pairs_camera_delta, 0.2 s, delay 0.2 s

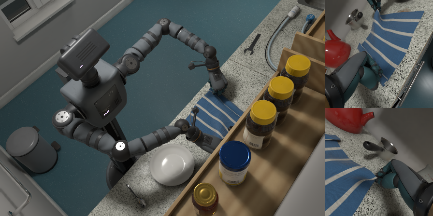R 237 185 1271, 31 56 77, 88 14 -46, 0, tips 16 46 124, 23 52 126, 6 44 124, -13 47 121, -28 49 110. L 262 -76 1466, 10 48 87, -37 -80 48, 0, tips 21 -44 80, 18 -46 124, 6 -44 74, -10 -40 66, -22 -38 60. Camera 2136, -14 -56 -82

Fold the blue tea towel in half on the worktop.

R: position x=+0 y=+0 z=+0 rotation rx=+0.0 ry=+0.0 rz=-0.1 thumb thumb_x=+4 thumb_y=+34 thumb_z=-20 index index_x=-5 index_y=-24 index_z=-11 middle middle_x=-1 middle_y=-8 middle_z=-5 ring ring_x=+0 ring_y=+0 ring_z=+0 little little_x=+0 little_y=+0 little_z=+0 | L: position x=+4 y=-14 z=+9 rotation rx=+0.0 ry=+0.0 rz=+0.0 thumb thumb_x=+0 thumb_y=+0 thumb_z=+0 index index_x=+0 index_y=-2 index_z=+0 middle middle_x=+0 middle_y=+0 middle_z=+0 ring ring_x=+0 ring_y=+0 ring_z=+0 little little_x=+0 little_y=+1 little_z=+0
